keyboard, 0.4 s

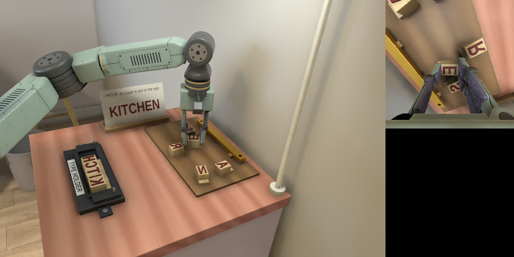R 30 455 703, 0 100 -1, -100 0 -2, 33. Base. Camera 495, 3 52 85, 100 -6 0

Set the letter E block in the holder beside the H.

> a30 r47 s11 q2 x6
